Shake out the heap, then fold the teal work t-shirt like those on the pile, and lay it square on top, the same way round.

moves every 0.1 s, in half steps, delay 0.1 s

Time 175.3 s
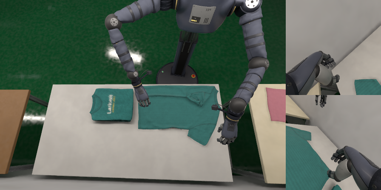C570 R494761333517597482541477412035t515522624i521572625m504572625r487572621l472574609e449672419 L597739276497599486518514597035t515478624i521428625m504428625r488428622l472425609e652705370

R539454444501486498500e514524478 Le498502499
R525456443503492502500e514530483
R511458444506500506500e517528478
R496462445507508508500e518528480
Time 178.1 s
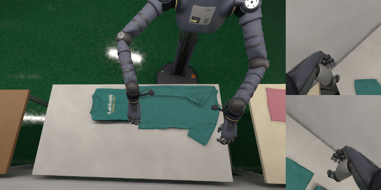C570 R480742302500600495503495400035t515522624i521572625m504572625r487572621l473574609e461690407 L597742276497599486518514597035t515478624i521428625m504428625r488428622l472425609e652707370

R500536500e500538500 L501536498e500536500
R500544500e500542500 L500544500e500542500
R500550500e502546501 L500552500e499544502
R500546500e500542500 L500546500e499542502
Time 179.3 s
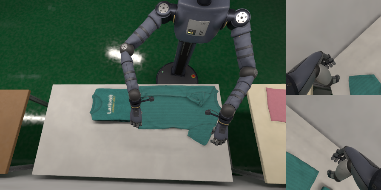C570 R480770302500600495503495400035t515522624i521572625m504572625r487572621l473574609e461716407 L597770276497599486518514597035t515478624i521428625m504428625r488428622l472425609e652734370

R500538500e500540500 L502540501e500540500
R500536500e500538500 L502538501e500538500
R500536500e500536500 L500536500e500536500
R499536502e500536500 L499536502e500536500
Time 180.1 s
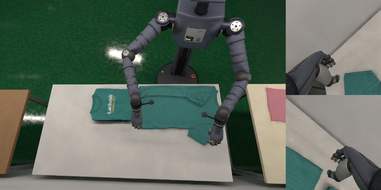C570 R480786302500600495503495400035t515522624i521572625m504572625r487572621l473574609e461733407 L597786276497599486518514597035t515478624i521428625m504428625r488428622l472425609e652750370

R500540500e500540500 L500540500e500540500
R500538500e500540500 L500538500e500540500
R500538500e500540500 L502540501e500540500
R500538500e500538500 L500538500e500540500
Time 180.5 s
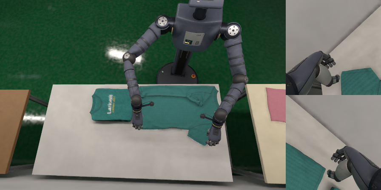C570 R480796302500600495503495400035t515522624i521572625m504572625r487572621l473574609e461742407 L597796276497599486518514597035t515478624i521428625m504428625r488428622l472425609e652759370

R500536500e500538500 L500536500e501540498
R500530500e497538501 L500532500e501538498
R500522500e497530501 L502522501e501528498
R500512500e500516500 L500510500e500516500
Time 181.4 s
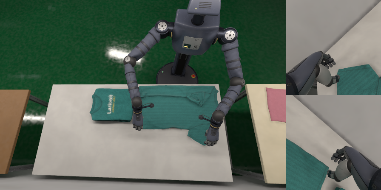C570 R480802302500600495503495400035t515522624i521572625m504572625r487572621l473574609e461750407 L597802276497599486518515597035t515478624i521428625m504428625r488428622l472425609e652768370

R497508494503498499500 L500508488505500498500
R493516487 L496514475510500499500
R492528482504498500500 L493526464515500497500
R490540481507496499500 L494536462518498496500
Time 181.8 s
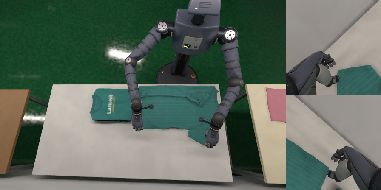C570 R479805300500600497504497400035t515522624i521572625m504572625r487572621l473574609e464751404 L596805271499600493518507598035t515478624i521428625m504428625r488428622l472425609e645764366

R494546485507496499500 L495542476513498498500
R498546495 L498546492505500498500
R502538501 L502542501503500499500
R502528501 L501530503
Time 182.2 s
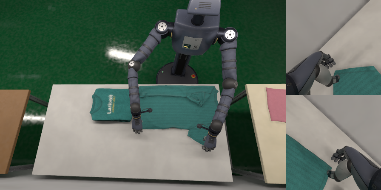C570 R478815298501600500506500400035t515522624i521572625m504572625r487572621l473574609e469755401 L596814268500600500518500598035t515478624i521428625m504428625r488428622l472425609e635763364

R500516500 L502516501
L500506500
hold
R499500502
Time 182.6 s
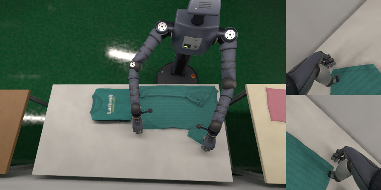C570 R478817298500600500506500400035t515522624i521572625m504572625r487572621l473574609e470756401 L596817268500600500518500598035t515478624i521428625m504428625r488428622l472425609e635763365

R499500502
hold
R500502500 L500502500
R500506500 L500506500
R500510500 L500510500
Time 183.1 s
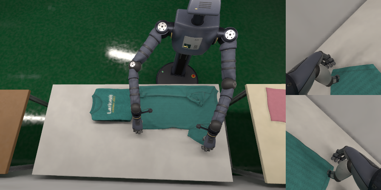C570 R478817298500600500506500400035t515522624i521572625m504572625r487572621l473574609e470756401 L596817268500600500518500598035t515478624i521428625m504428625r488428622l472425609e635763365

R500512500 L500512500
R500512500 L498512499
R502512501 L498512499
R502510501499498502500 L500510500
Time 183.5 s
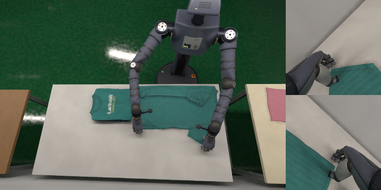C570 R478820298500600500506500400035t515522624i521572625m504572625r487572621l473574609e471758400 L596820268500600500518500598035t515478624i521428625m504428625r488428622l472425609e633764365

R500510500 L502510501
R500510500 L502512501
R500512500 L500512500
R500500500 L500500500
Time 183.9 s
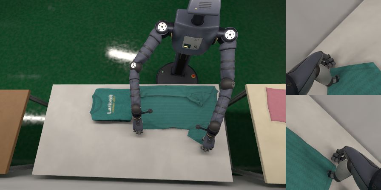C570 R478821298500600500507500400035t515522624i521572625m504572625r487572621l473574609e472758400 L596821268500600500518500598035t515478624i521428625m504428625r488428622l472425609e632764365

hold
hold
hold
hold
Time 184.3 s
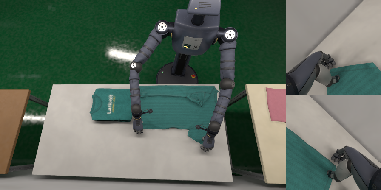C570 R478821298500600500507500400035t515522624i521572625m504572625r487572621l473574609e471758400 L596821268500600500518500598035t515478624i521428625m504428625r488428622l472425609e633764365

hold
Rt500500501
R500502500 L500502500
R500504500 L500504500
R500506500 L500506500
Rt501500500
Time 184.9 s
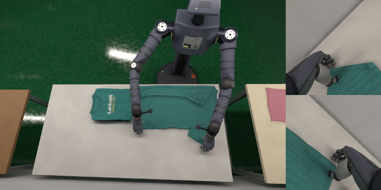C570 R478821298500600500507500400035t515522625i521572625m504572625r487572621l473574609e471758400 L596821268500600500518500598034t515478624i521428625m504428625r488428622l472425609e632764365

R500508500
L500508500t499501501
Rt501499500
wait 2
Rt500501500i500499500m500499500r500499500l500498500 Lt500498500m500501500r500502500l500502500
Rt500505500i500496500m500495500r500496500l500495500 Lt500494500i500504500m500505500r500505500l500506500
Rl500495500 Lr500505500
Rt500505500i500496500m500495500r500496500l500495500 L501508498t500494499m500505500r500505500l500505500
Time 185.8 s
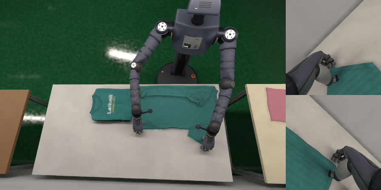C570 R478821298500600500507500400030t515524625i521570625m504569625r487570621l472571609e472758400 L596821269500600500518500598029t515475625i521430625m504431625r488431622l472429609e632764365

R499508497t500505500i500496500m500495500r500496500l500495500 Lt500494499i500504500m500505500r500505500l500505500
Rt500505500i500496500m500495500r500496500l500495500 Lt500495500m500505500r500505500l500505500
Rt500506500i500496500m500495500r500496500l500495500 Li500504500m500505500r500505500l501505500
Rt500506500i500496500m500495500r500496500l500495500 Lt500496500i500504500m500505500r500505500l501505500
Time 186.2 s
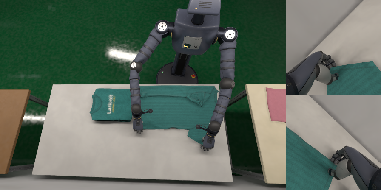C570 R478821298500600500507500400019t515529625i521564625m504562625r487564621l472564609e472758400 L596821269500600500518500598018t515470625i521435625m504438625r488438622l472436609e632764365

Rt500506499i500496500m500495500r500496500l500495500 L501510498t500495500m500505500r500505500l500505500
Rt500507499i500496500m500495500r500496500l500495500 Lt500494500i500504501m500505500r500505500l500505500
Ri500495500m500495500r500496500l500495500 Lt500494500i500504501m500505500r500505500l500505500
Rt500505500i500495500m500495500r500496500l500495500 Lt501493500i500505500m500505500r500505500l500505500
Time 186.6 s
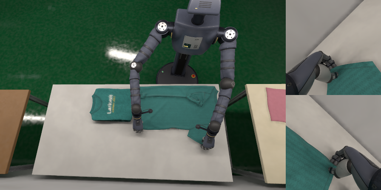C570 R478821298500600500507500400009t515534624i521560625m504557625r487560621l472558609e472758400 L596821269500600500518500598010t514466625i521439626m504443625r488443622l472442609e632764365

Rt500504500i500495500m500495500r500496500l500495500 Lt501493499i500507499m500505499r500505500l500505500
R499510497t500505500i500495500m500495500r500495500l500495500 L501510498t501492499i500507499m500506499r500505500l500505500
Rt501506500i500495500m500494500r500495500l501494500 L499508497t500492499m500505500r500506500l500505500
R500510500t501502499i500494499m500494499r500495500 L499508497i500505500m500505500
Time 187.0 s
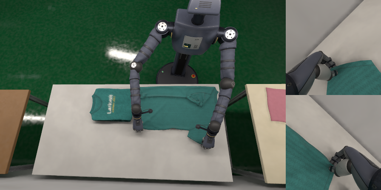C570 R478821298500600499507499400002t514536625i521555626m504552626r487554621l472552609e472758400 L596821269500600500518500598000t515461625i521447625m504449625r488450622l472448609e632764365

Ri500493499r500495500 L499510497t500498499
R498510499t501507498i500495499m500496498r500495500 Li500507499
Rt502523493i499490496m501493496 Lt501485495i500507497m501505497
Rt504536484i498484492m501490494 L500508500t503470488i499514494m501508496
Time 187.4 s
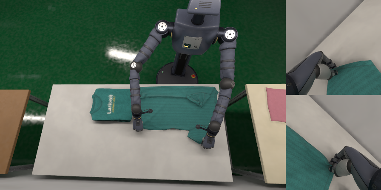C570 R478821298500600499507499400000t515536625i522552626m504550627r487548622l473549609e472758400 L596821268500600500518500598000t515461625i521449626m504451626r488453622l472451609e632764365

Rt506543477i497479489m501487492 Lt505458478i498520490m501512493
Rt506542477 Lt506459477i497522489
hold
hold
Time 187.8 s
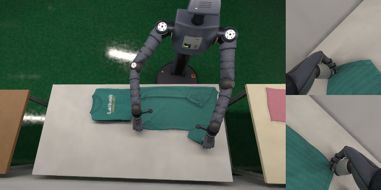C570 R478821298500600499507499400000t516539625i522553626m508552627r487547621l473548609e472758400 L596821268500600500518500598000t515457625i521448626m506451626r488453622l472451609e632764365

L501508498
hold
R500510500 L500508500501502498500
hold
hold
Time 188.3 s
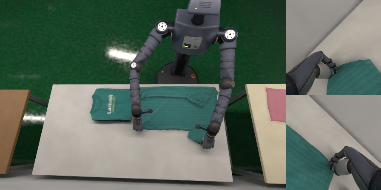C570 R478821298500600499507499400000t516539625i522553626m508552627r487547621l473548609e472758400 L596821268500600500519500598000t515457624i521448626m506451626r488453622l472451609e632764365

L501508498
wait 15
R499502502 L501494503500498500500
R499496502 L500476504497498501500
R500486504 L499456511495500502500
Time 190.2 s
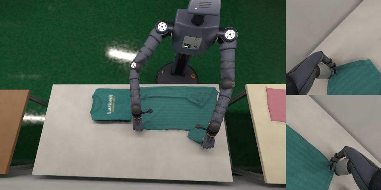C570 R478821298500600500507500400000t516539625i522553626m508552627r487547621l473548609e471758401 L596819269500600499518501598000t515457624i521448626m506451626r488453622l472451609e635765365

R501474507498498499500 L497440517495500502500t506462478
R500468509 L499434522495500502500
R500470512497500498500 L497436526493500501500
R500476512 L498444529495500502500
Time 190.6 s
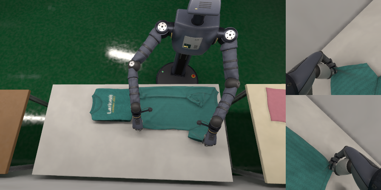C570 R478815300500600498507498400000t516539625i522553626m508552627r487547621l473548609e467756403 L595806273499600494518506598000t515457624i521448626m506451626r488453622l472451609e644766367

R499478513497498501500 L499448530495500502500
R499476513 L500450532
R500476516498498499500 L499450538497500501500
R500478521 L499452543497500501500e536494509
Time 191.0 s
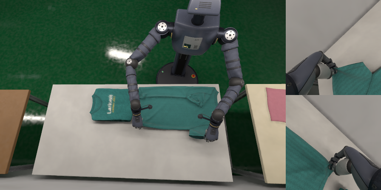C570 R478809303500600496509496400000t516539625i523553626m508552626r487547621l473548609e462755407 L595793281498599490517510598000t515457624i521448626m506451626r488453622l472451609e651766369

R501480523498500499500 L500454548497500501500
R501482523496500500500 L500458553497500501500
R500482525496498500500 L501464556497502501500
R500486525 L501470556497502501500
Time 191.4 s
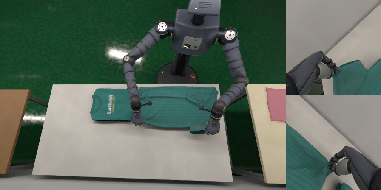C570 R478806308500600494509494401000t516539625i523553626m508551626r487547621l473548609e457754413 L595785291498599487518513598000t515457624i521448626m506451626r488453622l472451609e659766371

R500488525498498499500 L500474557
R500490528498496499500 L501478560
R499492530498496499500 L502480561
R499494530498498499500 L500482562
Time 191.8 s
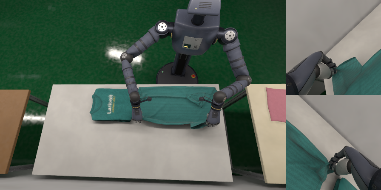C570 R478803315501600492512492401000t517540625i523553626m508551626r487547621l473548609e453753419 L595779306498599486518514597000t515457624i521448626m506451626r488453622l472451609e664767374

R499494530498498499500 L500486564
R500496528497496501500e482490529 L500490564e521500512
R502498529 L500496564e519500511
R501502531498498499500 L500504564
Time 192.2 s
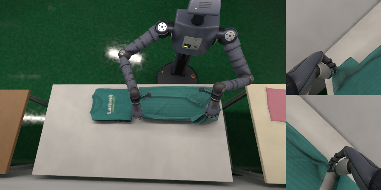C570 R478803320501600490513490401000t517540624i523554626m508551626r487547621l473548609e449752424 L595778319498599486518514597000t515457624i521448626m506451626r488453622l472451609e669767377

R499506530497498498500 L500510564
R500508528497496498500 L500514562
R500508528 L500520562
R499510527498498499500 L501522560
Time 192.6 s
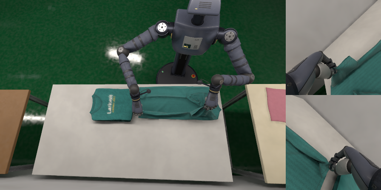C570 R478804326502599488515488402000t517541624i523554626m508551626r487547621l473548609e446752431 L595781333498599486518514597000t515457624i521448626m506451626r488453622l472451609e672771381

R501512526498498499500 L502526558
R500514525498498499500 L499528555
R499516522 L498532552
R500518521 L500538548
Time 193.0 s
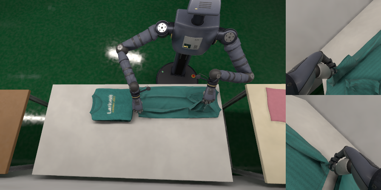C570 R478808332503599487516487402000t517541624i523554626m508551626r487547621l473548609e444752436 L595788346498599486518514597000t515457624i521448626m506451626r488453622l472451609e674775385

R501520519 L501544547e516516525
R501522519 L501548544
R500522516 L500550541
R499520513 L500544532
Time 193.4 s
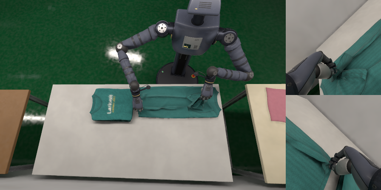C570 R478812336503599487516487402000t517541624i523554626m508551626r487547621l473548609e444753439 L595797354498599487518514597000t515457624i521448626m506451626r488453622l472451609e677779392

R500514509 L500532521
L501518510
hold
R500500500
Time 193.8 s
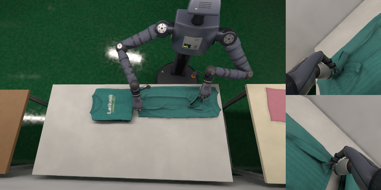C570 R478814337503599487516487402000t517541624i523554626m508551626r487547621l473548609e444753440 L595802357498599487518513597000t515457624i521448626m506451626r488453622l472451609e678781394

hold
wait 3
R501502503497500501500 L501504507
R502504505495502502500 L501512514
R500504509493504501500 L502518522
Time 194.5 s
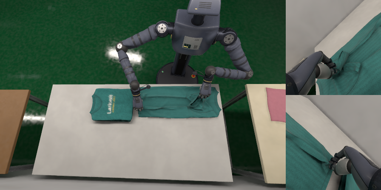C570 R478814337502599485516484402000t517541624i523554626m508551626r487547621l473548609e443754441 L595803359498599487518513598000t515457624i521448626m506451626r488453622l472451609e679781395

R499506511491504500500 L503524527497500501500
R500510512489504499500 L505528528
R501510510489506499500 L505530524
R501510507492506498500 L504532521
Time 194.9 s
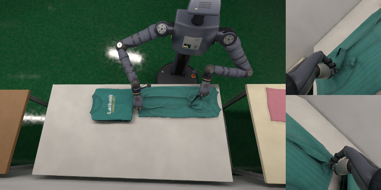C570 R478816339502597477512477403000t517541624i523554626m508551626r487547621l473548609e443755445 L596810365497599486518515597000t515457624i521448626m506451626r488453622l472451609e681783400

R501510507494504499500 L504532518
R499510506496502500500 L504526514e509500512
R500506504496502500500 L504520509
L502512505
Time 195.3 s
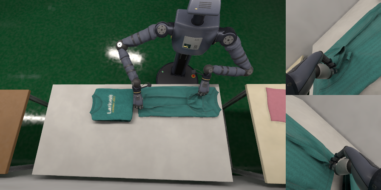C570 R478818340502597474510474404000t517541624i523554626m508551626r487547621l473548609e443757447 L597814367497599486518515597000t515457624i521448626m506451626r488453622l472451609e683784403

R502502501
hold
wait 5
Rt503537479i497478489m497487493r500501500l499501500 Lt505464479i498521489m499512493r500499500
Rt501521489i498490495m497496496r500508501l498508501 Lt503479489i499509495m498502496r499492501l499493501
